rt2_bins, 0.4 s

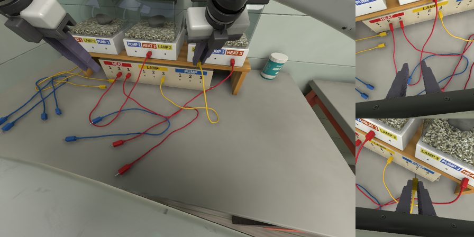R 562 72 208, 50 25 -83, 44 -90 0, 13. L 416 379 215, 38 0 -93, 0 -100 0, 30. Base. Head 16 51. Camera 143 21 415, 60 18 -78, 28 -96 0

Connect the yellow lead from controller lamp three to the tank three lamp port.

0 168 133 111 129 128 72 254 128 128 128 128 128 128 194 128 128 128 128 128
